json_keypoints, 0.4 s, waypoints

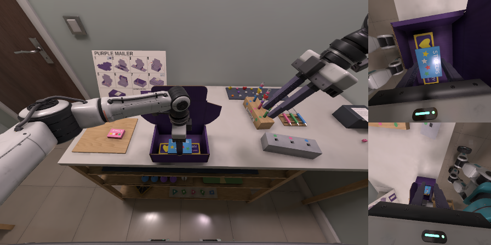R 460 -275 1040, 0 43 -91, -100 0 0, 29. L 468 18 820, 0 0 -100, 100 0 0, 74. Base. Head 0 48. Camera 149 0 1327, 67 0 -74, 0 -100 0
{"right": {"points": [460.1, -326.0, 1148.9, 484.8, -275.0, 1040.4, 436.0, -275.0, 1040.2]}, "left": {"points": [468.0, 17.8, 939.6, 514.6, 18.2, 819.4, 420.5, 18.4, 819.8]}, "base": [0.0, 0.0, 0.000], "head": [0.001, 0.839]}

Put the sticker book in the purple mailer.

{"right": {"points": [460.0, -326.1, 1148.9, 484.6, -275.0, 1040.4, 435.9, -275.1, 1040.2]}, "left": {"points": [467.1, 18.0, 934.5, 521.9, 18.6, 814.6, 412.8, 18.8, 814.3]}, "head": [-0.001, 0.838]}
